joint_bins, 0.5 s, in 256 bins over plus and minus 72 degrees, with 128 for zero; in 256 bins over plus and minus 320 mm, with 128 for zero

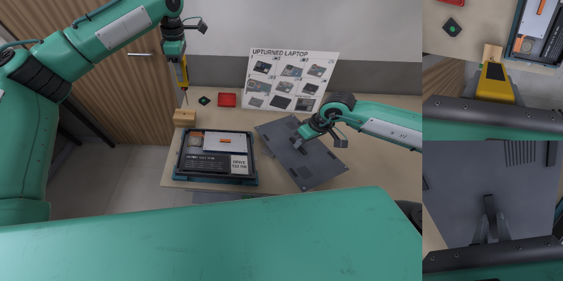R joints 63 85 -73 129 -98 82 27, 405 -407 79, 1 1 -100, -28 96 1, 16. L joints 95 19 -77 79 92 -104 -38, 647 50 273, 0 -2 -100, -99 16 0, 42. Torso joints 602. Base. Camera 127 -9 573, 56 -6 -83, -10 -99 0

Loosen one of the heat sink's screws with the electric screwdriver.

117 145 123 107 131 108 133 0 128 128 128 128 128 128 128 73 128 128 128 128
